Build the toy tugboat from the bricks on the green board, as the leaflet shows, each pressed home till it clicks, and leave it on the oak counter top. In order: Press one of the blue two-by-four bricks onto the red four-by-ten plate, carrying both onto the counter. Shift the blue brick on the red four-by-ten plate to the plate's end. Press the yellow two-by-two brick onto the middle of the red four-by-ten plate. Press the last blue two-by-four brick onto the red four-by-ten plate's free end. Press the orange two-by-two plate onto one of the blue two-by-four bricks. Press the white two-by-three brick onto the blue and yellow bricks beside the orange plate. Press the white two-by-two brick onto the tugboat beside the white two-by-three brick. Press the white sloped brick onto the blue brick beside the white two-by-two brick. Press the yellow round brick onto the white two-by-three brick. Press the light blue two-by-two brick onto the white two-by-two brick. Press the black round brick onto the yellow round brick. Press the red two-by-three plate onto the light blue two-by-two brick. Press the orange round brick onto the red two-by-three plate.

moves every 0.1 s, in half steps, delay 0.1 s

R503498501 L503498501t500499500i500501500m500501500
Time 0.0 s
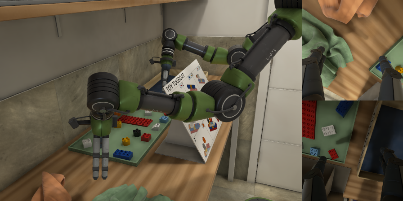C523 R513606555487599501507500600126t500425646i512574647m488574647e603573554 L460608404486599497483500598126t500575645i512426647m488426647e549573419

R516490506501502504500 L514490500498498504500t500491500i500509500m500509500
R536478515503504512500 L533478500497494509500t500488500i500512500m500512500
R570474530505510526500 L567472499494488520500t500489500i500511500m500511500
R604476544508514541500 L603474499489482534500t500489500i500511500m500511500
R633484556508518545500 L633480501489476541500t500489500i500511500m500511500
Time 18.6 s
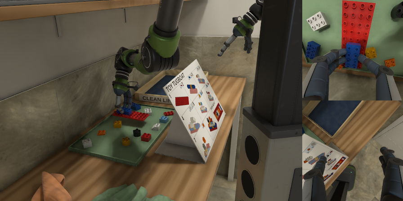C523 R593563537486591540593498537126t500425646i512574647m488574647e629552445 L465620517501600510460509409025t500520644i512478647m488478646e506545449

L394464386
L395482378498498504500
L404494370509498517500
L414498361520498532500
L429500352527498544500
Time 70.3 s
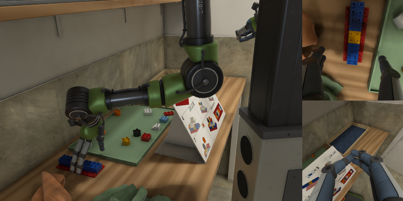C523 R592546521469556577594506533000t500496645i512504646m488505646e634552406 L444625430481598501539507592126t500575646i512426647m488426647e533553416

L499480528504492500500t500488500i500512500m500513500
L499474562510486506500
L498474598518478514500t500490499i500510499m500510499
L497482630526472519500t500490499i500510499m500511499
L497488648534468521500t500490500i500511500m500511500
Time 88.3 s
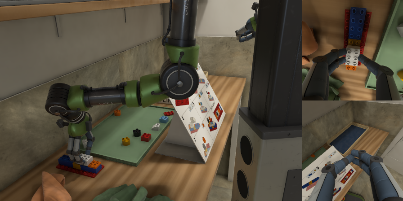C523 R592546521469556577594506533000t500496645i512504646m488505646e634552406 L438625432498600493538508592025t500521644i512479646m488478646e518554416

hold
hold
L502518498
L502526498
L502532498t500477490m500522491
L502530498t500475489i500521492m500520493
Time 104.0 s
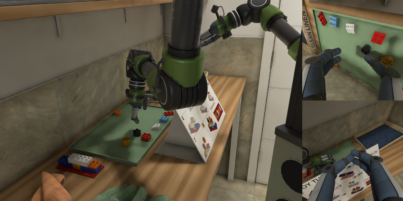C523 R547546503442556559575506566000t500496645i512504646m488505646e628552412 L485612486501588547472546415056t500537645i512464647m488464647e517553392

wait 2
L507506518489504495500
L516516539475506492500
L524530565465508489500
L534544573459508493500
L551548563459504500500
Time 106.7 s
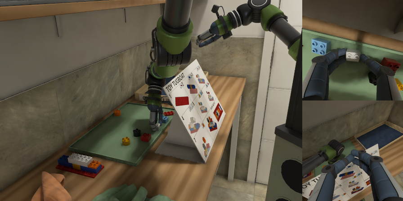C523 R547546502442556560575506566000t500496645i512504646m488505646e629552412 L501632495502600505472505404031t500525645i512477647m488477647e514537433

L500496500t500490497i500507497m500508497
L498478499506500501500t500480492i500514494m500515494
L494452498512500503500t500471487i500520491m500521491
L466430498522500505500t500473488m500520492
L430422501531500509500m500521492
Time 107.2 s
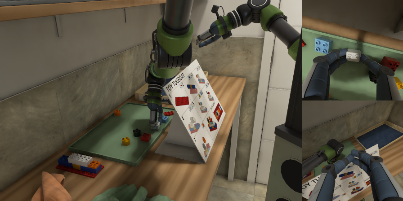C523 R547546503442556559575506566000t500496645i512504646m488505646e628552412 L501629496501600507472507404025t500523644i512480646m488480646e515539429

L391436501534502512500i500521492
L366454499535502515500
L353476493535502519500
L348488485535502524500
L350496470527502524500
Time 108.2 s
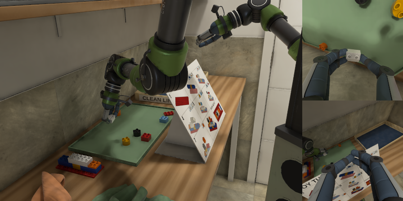C523 R547546502442556559575506566000t500496645i512504646m488505646e628552412 L451617489483591539464531412025t500523644i512480646m488480646e506549407

L402498384489502511500
L415498372485502504500
L428498364474504489500
L436498360463504473500
L447500360459506463500
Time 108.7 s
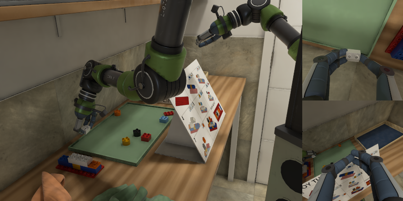C523 R547546502442556559575506566000t500496645i512504646m488505646e628552412 L431618466480593531461522410025t500523644i512480646m488480646e504550399

L457504366463506460500
L472512388472504468500
L483518417483502480500
L493514449
L498508473
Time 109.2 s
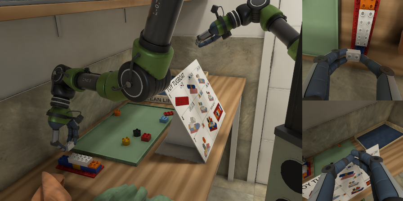C523 R547546503442556559575506566000t500496645i512504646m488505646e628552412 L422619441502599510462510408025t500523644i512480646m488480646e495548399

hold
hold
hold
hold
hold
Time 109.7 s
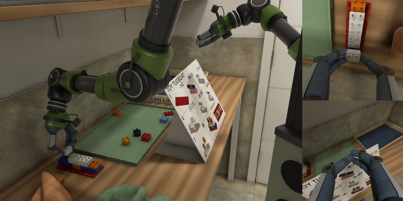C523 R547546503442556559575506566000t500496645i512504646m488505646e628552412 L422621438504600508462509408025t500523644i512480646m488480646e495548399

L501506503498502504500
L502514505496502505500
L505524504
L504526502
L504524500
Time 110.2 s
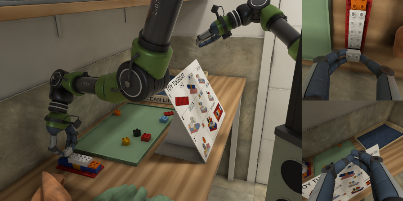C523 R547546502442556560575506566000t500496645i512504646m488505646e628552412 L422623439502600507461507408025t500523644i512480646m488480646e495548399

L503520499
L503518499
L501516498
hold
Lt500475490m500522491
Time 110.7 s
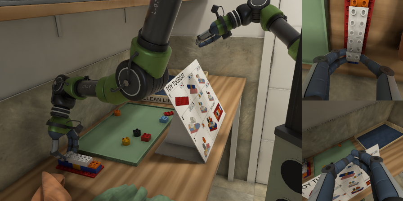C523 R547546502442556560575506566000t500496645i512504646m488505646e628552412 L422627439502600506461507408025t500522644i512480646m488480646e494548400

hold
hold
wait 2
L501502498
L502496496
L502496496500498500500
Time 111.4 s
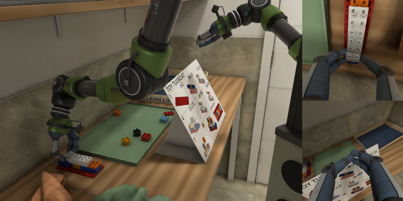C523 R547546502442556559575506566000t500496645i512504646m488505646e628552412 L422627439502600507461507408025t500522644i512480646m488480646e494547400

hold
hold
L502500496
L503504497
L503510499
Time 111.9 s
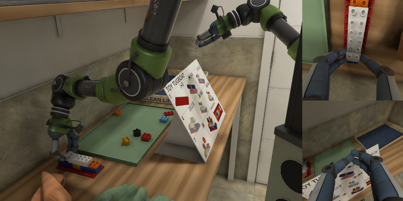C523 R547546503442556559575506566000t500496645i512504646m488505646e628552412 L422627438502600506462507408025t500523644i512480646m488480646e494548400

hold
L503508499
hold
hold
L503518499
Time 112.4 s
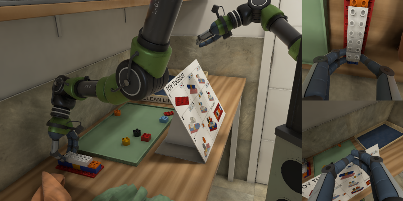C523 R547546502442556560575506566000t500496645i512504646m488505646e628552412 L422627438501600506462507408025t500522644i512480646m488480646e494547400

L503526499
L503532499
L503532499t500475489m500521492
hold
L503528499
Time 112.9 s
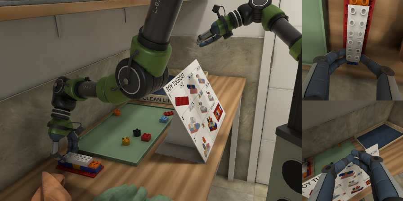C523 R548545502442556560575506566000t500496645i512504646m488505646e628552412 L422628438501600507462506408025t500523644i512480646m488481646e493547401

L503518499
L503506497
L503504497
hold
hold
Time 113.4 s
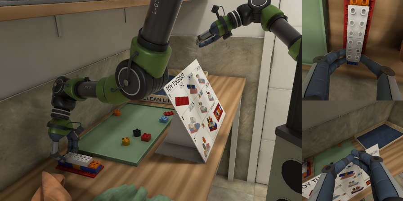C523 R547546502442556559575506566000t500496645i512504646m488505646e628553412 L422628438501600507462507408025t500523643i512481646m488481646e493547400

hold
hold
L503504499t500487496i500511497m500511497
L503502499t500500499i500501500m500501500
L503500499t500501500i500499500m500499500
L503494499t500502500i500497500m500497500
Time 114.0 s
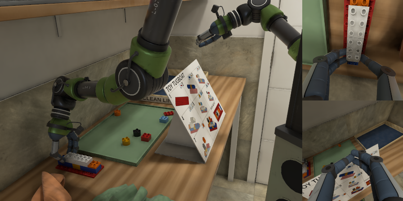C523 R547546503442556560575506566000t500496645i512504646m488505646e628552412 L422628438502600507462507408027t500525643i512480646m488480646e494547400

L503474497t500503500i500496500m500496500
L506450501502494501500t500508501i500489500m500489500
L526430511508466508500t500509501
L549424523517436516500t500505501
L570440534532408522500t500502501
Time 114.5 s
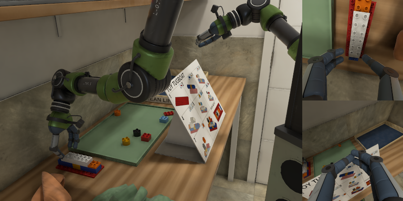C523 R547546503442556559575506566000t500496645i512504646m488505646e628552412 L423622439500600508465507406043t500531644i512471646m488471646e496548399

L581460539544394525500
L587480541554388517500
L590492543557384505500
L591496546556382487500
L592500550551382472500
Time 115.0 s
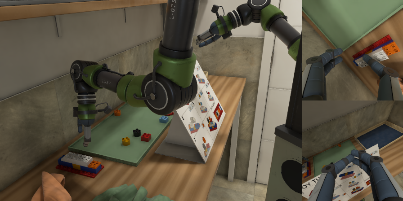C523 R547546502442556560575506566000t500496645i512504646m488505646e628552412 L439614448473592529537538415049t500534645i512468646m488468646e510553389

L591500552540382456500
L588500553529382447500
L587500555514382441500
L586502554502382440500
L584510553495384446500
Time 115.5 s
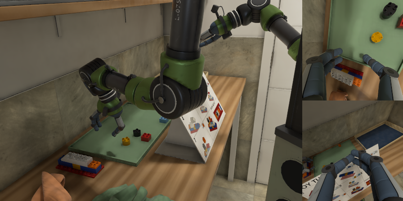C523 R547546503442556559575506566000t500496645i512504646m488505646e628552412 L456614459475593526593530480049t500534645i512468646m488468646e515554385

L581522550491388455500
L568536540493408466500
L549542528498434480500
L529534514500462489500
L513520506
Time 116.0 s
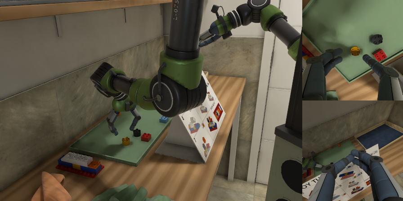C523 R547546503442556559575506566000t500496645i512504646m488505646e628552412 L470619466488599510592507539049t500534645i512468646m488468646e514553387

hold
hold
hold
hold
L499520502489498495500t500495500i500504500m500505500
L497540503479496489500
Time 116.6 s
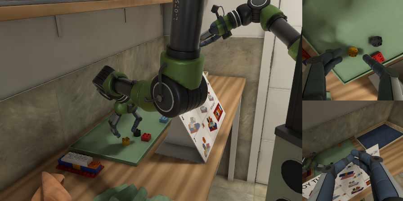C523 R547546503442556559575506566000t500496645i512504646m488505646e628552412 L471622467489599510589505546048t500533645i512468646m488468646e515553387

L496552505477496488500i500505500
L497548503484498491500t500495500i500504500m500505500
L500532500t500495500i500504500m500505500
Li500504500
Lt500496500i500504500m500505500
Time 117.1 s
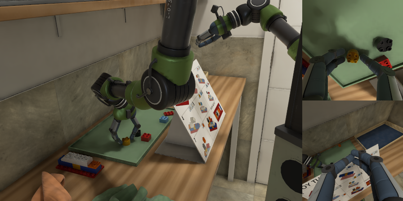C523 R547546503442556559575506566000t500496645i512504646m488505646e628552412 L470630468495600498588505547035t500526645i512473646m488475646e509552394

Lt500496500i500504500m500504500
Lt500496500i500504500m500504500
L500496500t500498500i500504500m500501500
L500476500t500501500i500504500m500499500
L496452494500496500500i500504500
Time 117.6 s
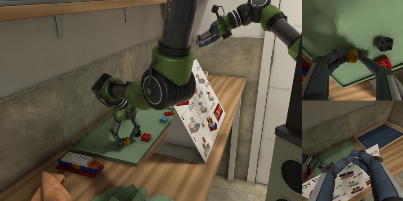C523 R547546502442556560575506566000t500496645i512504646m488505646e628552412 L471630467495600498588505547026t500522645i512479646m488478647e509552394

L483428473505486504500t500495499i500502500m500504499
L464418447513474510500t500484495i500508497m500512497
L441430418530460522500t500482493i500510496m500513496
L425450396540450528500t500482493i500512495m500514495
L413472384527442523500t500481492i500515494m500517494
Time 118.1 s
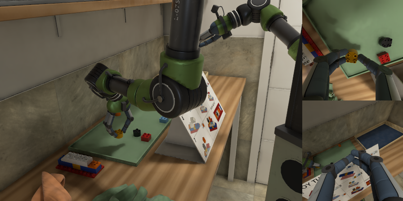C523 R547546503442556559575506566000t500496645i512504646m488505646e628552412 L464617460489599506580505560023t500520645i512481646m488479646e515554386

L407486382504438506500t500479491i500517494m500519493
L405498387480436485500t500477489i500519493m500521492
L407508397470440470500t500476488i500519492m500522491
L423516417471450470500t500476489
L444520437480464481500
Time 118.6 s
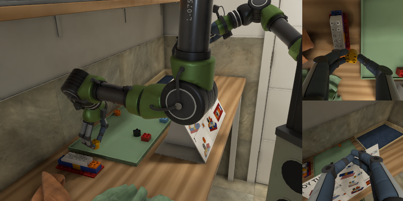C523 R547546502442556559575506566000t500496645i512504646m488505646e628552412 L446616438489599499549506587021t500519644i512481646m488479646e520554380

L471516461489478491500
hold
hold
L501498498
hold
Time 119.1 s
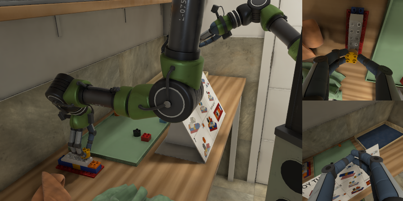C523 R547546502442556560575506566000t500496645i512504646m488505646e628552412 L441618431496600492538509592021t500519644i512481646m488479646e514554383

hold
hold
hold
L501498498
hold
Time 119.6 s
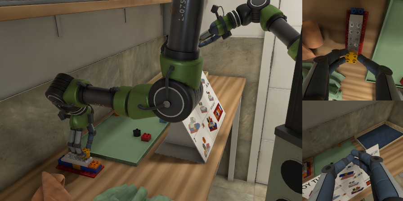C523 R547546503442556559575506566000t500496645i512504646m488505646e628552412 L440618431496600491538509592021t500519644i512481646m488479646e514554383

hold
hold
hold
L500506500500500496500
L500512500497498492500
L500516500
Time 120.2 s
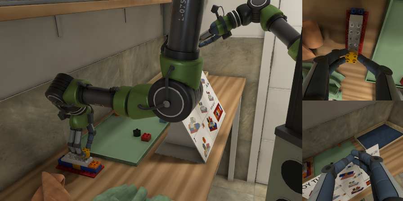C523 R547546503442556559575506566000t500496645i512504646m488505646e628552412 L440619431497600491538509592021t500519644i512481646m488479646e513554383

L500516500
L500522500t500478490i500520492m500523491
L501528498
L502532496
L501530498
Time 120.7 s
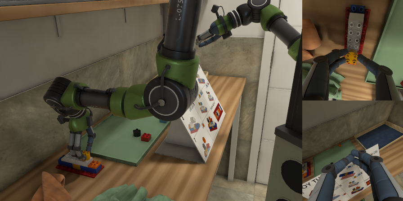C523 R547546502442556560575506566000t500496645i512504646m488505646e628552412 L440622432500599490538509592021t500519644i512481646m488479646e511553384

L501530498t500477489i500519493m500521492
L501528498
L501516498
L501504498
L501500498
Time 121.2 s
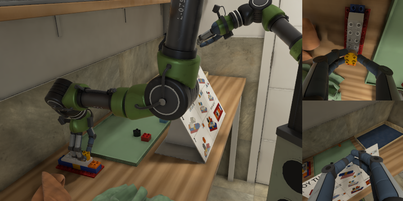C523 R548546502442556560575506566000t500496645i512504646m488505646e628552412 L440622432499599490538510592021t500517642i512481645m488478645e510553384

L501502498501500498500
hold
hold
hold
L502502496t500488496i500510497m500511497
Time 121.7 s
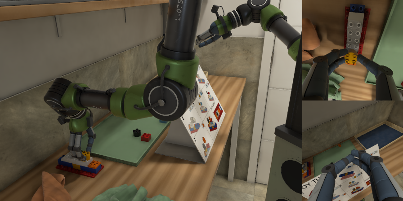C523 R547546503442556560575506566000t500496645i512504646m488505646e628553412 L440622432500599490538510592021t500518643i512481646m488478646e511553384

L501500498t500500499i500501500m500501500
Lt500501500i500499500m500499500
L501494498t500502500i500497500m500497500
L504474502t500503500i500496500m500496500
L513452510503500503500t500509501i500490500m500492500
L540442539513502514500t500512501i500489500m500491500
